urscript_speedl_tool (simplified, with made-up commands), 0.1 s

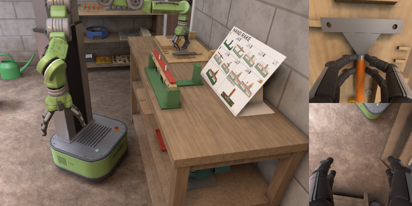R -335 612 774, 0 100 0, 90 0 43, 126, tips 18 -74 147, 18 74 147, -18 74 147, -18 -74 147. L 196 570 1593, 0 100 0, -98 0 -22, 12, tips 18 14 144, 18 -13 145, -18 -17 145, -18 17 145. Base. Camera 1399, 2 54 84, 100 -4 0

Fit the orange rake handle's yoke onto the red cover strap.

right: speedl(in_tool([0.000, 0.000, 0.000, 0.00, 0.00, 0.00]), a=5)
right: rq_move(0)
right: set_thumb([0.000, 0.000, 0.000])
right: set_index([0.000, 0.000, 0.000])
right: set_middle([0.000, 0.000, 0.000])
right: set_ring([0.000, 0.000, 0.000])
left: speedl(in_tool([0.000, 0.000, 0.000, 0.00, 0.00, 0.00]), a=5)
left: rq_move(254)
left: set_thumb([0.000, 0.000, 0.000])
left: set_index([0.000, 0.000, 0.000])
left: set_middle([0.000, 0.000, 0.000])
left: set_ring([0.000, 0.000, 0.000])
set_base([0.000, 0.000, 0.00])
